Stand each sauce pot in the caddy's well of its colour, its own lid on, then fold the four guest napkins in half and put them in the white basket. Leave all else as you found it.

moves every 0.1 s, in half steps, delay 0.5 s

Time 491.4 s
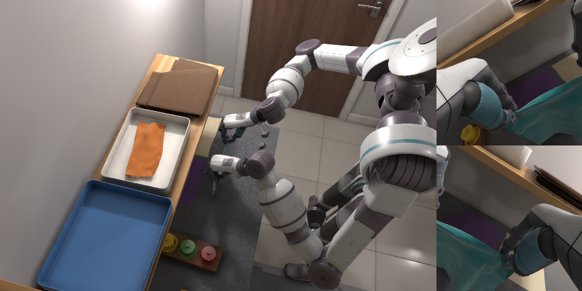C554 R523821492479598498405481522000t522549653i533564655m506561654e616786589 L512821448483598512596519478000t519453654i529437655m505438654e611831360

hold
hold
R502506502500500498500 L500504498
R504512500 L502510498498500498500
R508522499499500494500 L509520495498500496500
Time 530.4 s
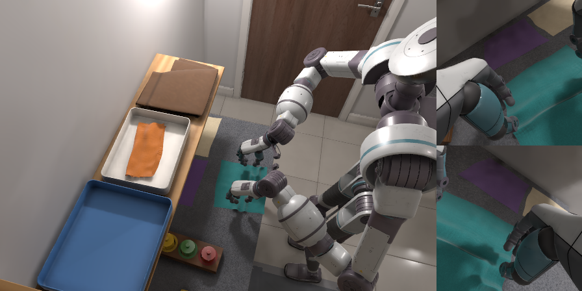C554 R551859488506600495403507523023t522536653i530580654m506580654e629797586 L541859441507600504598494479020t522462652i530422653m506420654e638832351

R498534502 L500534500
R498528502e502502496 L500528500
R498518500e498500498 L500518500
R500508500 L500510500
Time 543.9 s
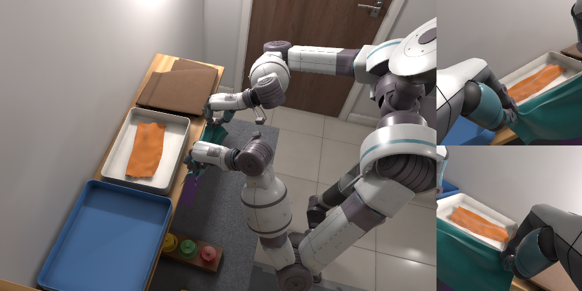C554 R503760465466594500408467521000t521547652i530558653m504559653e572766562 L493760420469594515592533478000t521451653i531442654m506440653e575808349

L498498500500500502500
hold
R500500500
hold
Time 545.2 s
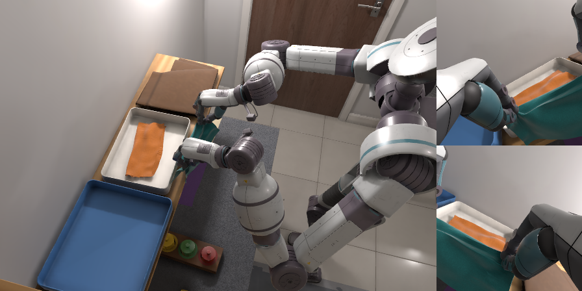C554 R496755464464593500409465521000t521547652i530558653m504559653e569763559 L486755419467593516591535479000t521451653i531442654m506440653e569804351

hold
R496500500 L496500502
R490500501 L492500503
R481500504 L481500504
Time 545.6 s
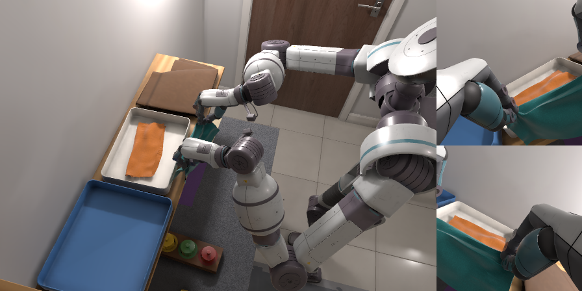C554 R496755464464593500409465521000t521547652i530558653m504559653e569763559 L486755419467593516591535479000t521451653i531442654m506440653e569804351

R473500507 L473502505
R467502508e500492504 L467504508500500498500
R463504510 L463504510
R461506510500500498500 L461504510
R461508510 L463508510
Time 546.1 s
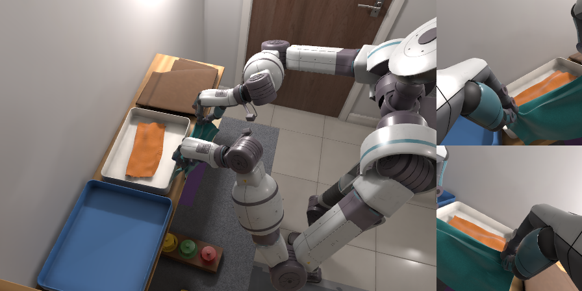C554 R495755464464593500409465521000t521547652i530558653m504559653e569763559 L485755420467593516591535479000t521451653i531442654m506440653e569804351

R463510508498500498500 L463510508498500498500
R465512508 L463510508
R465516510498500498500 L463514508498500496500
R465518510498500496500e498496500 L465518508
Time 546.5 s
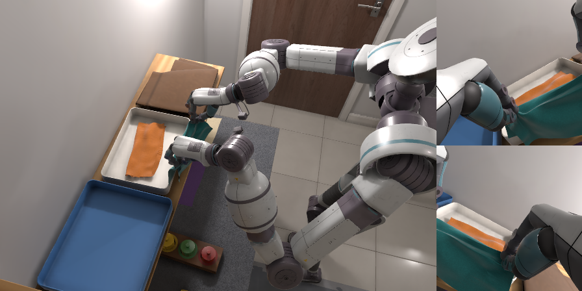C554 R489755466464593500409465521000t521547652i530558653m504559653e569761559 L478755421468594516591535479000t521451653i531442654m506440653e566803353

R465518508498500496500 L465518508500500496500
R465518508498500496500 L467520510498500496500
R467520508498500496500 L467520508498500496500
R467520508498500496500 L467520508498500496500
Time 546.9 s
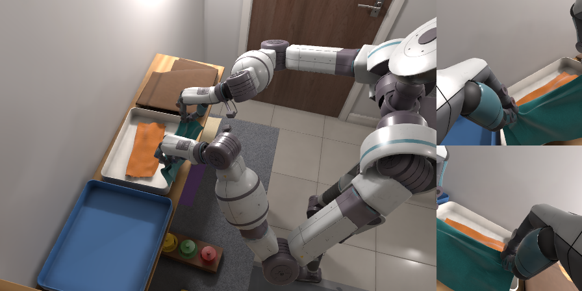C554 R481758468467594500408467522000t521547652i530558653m504559653e569762558 L470758423470594515592533478000t521451653i531442654m506440653e563801356

R467522507 L467520508500500496500
R467522507498500496500 L467522508500498496500
R467522508498500496500 L469524507498498496500
R467520508498500496500 L469522509498500496500
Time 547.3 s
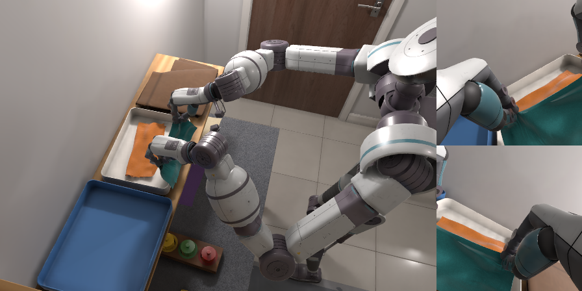C554 R473762470470595499407471522000t521547652i530558653m504559653e568761557 L463762425474595515593529478000t521451653i531442654m506440653e560800359

R467522508e496496496 L467520508
R467520508500500496500 L465520508498500498500
R467518508498500496500 L467520508498500496500
R467520507 L467518508498500496500
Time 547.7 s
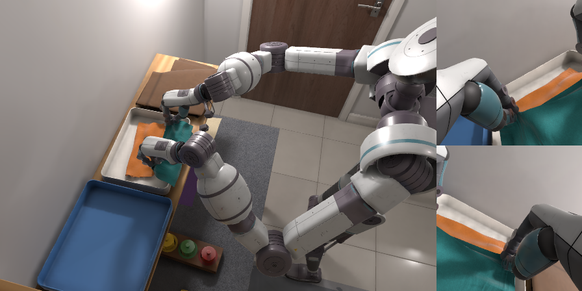C554 R466767471474596498406475522000t521547652i530558653m504559653e567762555 L456766427477596514594526478000t521451653i531442654m506440653e558799362

R469518507498500498500 L469516507
R473514507500500498500 L473514505500500498500
R481508506 L481510504
R490506503500500500500 L490504503
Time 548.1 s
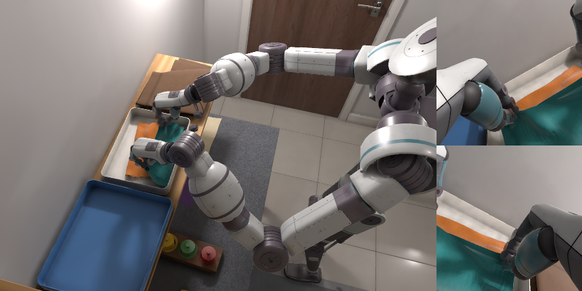C554 R459771473477597498405478522000t521547652i530558653m504559653e566762554 L449771428480597513595523478000t521451653i531442654m506440653e555797365

L496500502
hold
hold
hold
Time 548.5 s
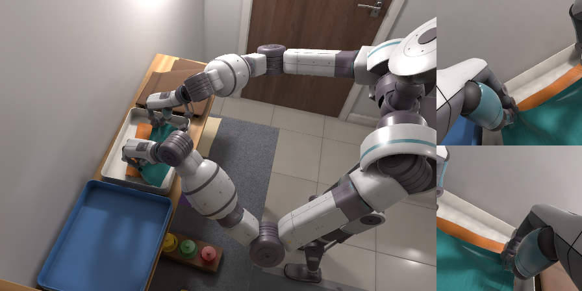C554 R452775474479598497404481522000t521547652i530558653m504559653e565762551 L442775430483598512595520478000t521451653i531442654m506440653e552795368

R498502500 L498502498
R498502498
R497504494 L497504494
R495504489 L495504491
